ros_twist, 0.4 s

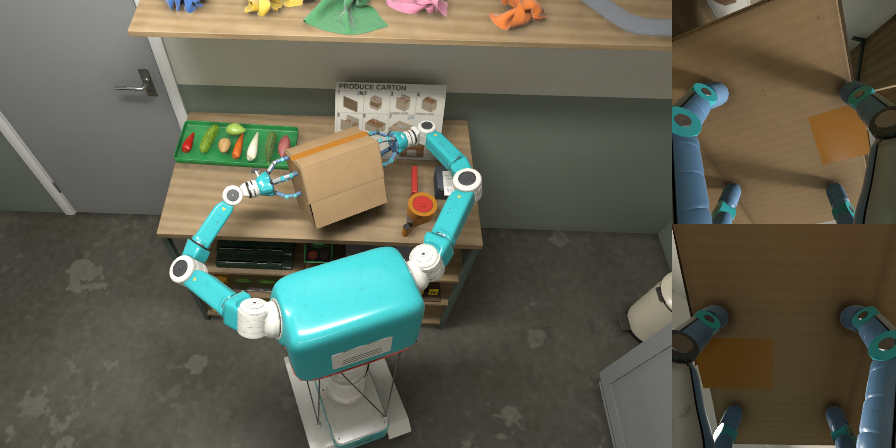R 538 -280 210, -7 100 0, -96 -7 -28, 110, tips 0 -62 123, 62 0 123, 0 62 123, -62 0 123. L 517 28 214, 8 -100 0, 82 6 57, 112, tips 0 62 123, 62 0 123, 0 -64 123, -63 0 123. Base. Camera -584 243 1642, 51 -17 -84, -32 -95 0

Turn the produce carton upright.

right_twist: {linear: {x: -0.010, y: 0.001, z: 0.000}, angular: {x: -0.10, y: 1.53, z: -0.01}}
right_gripper: {position: 0.110}
right_thumb: {thumb_x: 0.000, thumb_y: 0.000, thumb_z: 0.000}
right_index: {index_x: -0.003, index_y: 0.000, index_z: 0.002}
right_middle: {middle_x: 0.000, middle_y: 0.000, middle_z: 0.000}
right_ring: {ring_x: 0.000, ring_y: 0.000, ring_z: 0.000}
left_twist: {linear: {x: -0.003, y: 0.002, z: 0.002}, angular: {x: -0.14, y: 1.54, z: -0.04}}
left_gripper: {position: 0.108}
left_thumb: {thumb_x: 0.000, thumb_y: 0.000, thumb_z: 0.000}
left_index: {index_x: 0.000, index_y: 0.000, index_z: 0.000}
left_middle: {middle_x: 0.000, middle_y: 0.003, middle_z: 0.001}
left_ring: {ring_x: 0.000, ring_y: 0.000, ring_z: 0.000}
cmd_vel: {linear: {x: 0.000, y: 0.000}, angular: {z: 0.000}}
